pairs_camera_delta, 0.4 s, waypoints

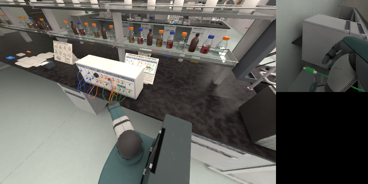R -200 378 1104, 22 -19 96, -96 -19 18, 15, tips 17 25 107, 17 68 108, 6 43 74. Base. Head -66 46. Camera 1559, 0 -70 -72

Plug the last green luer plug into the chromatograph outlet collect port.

position x=-11 y=-10 z=+36 rotation rx=+2.0 ry=+0.1 rz=+0.0 grip=+1 thumb thumb_x=+0 thumb_y=+0 thumb_z=+0 middle middle_x=+0 middle_y=+0 middle_z=-1 | base forward=+0 left=+0 turn_left=+0.0 | head pan=+0.2 tilt=+0.0
